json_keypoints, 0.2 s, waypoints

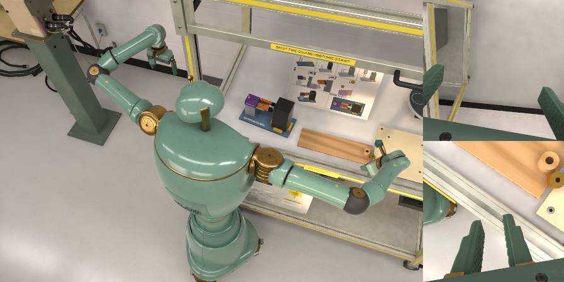R 350 -589 100, 27 35 -90, 80 -59 0, 23. L 350 396 289, 0 0 -100, 0 100 0, 110. Base. Camera -584 -421 1539, 45 29 -84, 45 -89 -7
{"right": {"points": [317.7, -631.4, 207.4, 332.2, -576.1, 99.7, 367.0, -601.9, 99.9]}, "left": {"points": [350.4, 396.2, 409.2, 350.3, 461.1, 289.2, 350.4, 331.1, 289.2]}, "base": [0.0, 0.0, 0.000]}

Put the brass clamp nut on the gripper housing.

{"right": {"points": [318.0, -629.8, 207.9, 332.4, -575.2, 99.9, 367.2, -600.9, 100.2]}, "left": {"points": [350.7, 396.8, 409.6, 350.7, 461.7, 289.6, 350.8, 331.7, 289.6]}, "base": [3.8, -69.4, 0.114]}
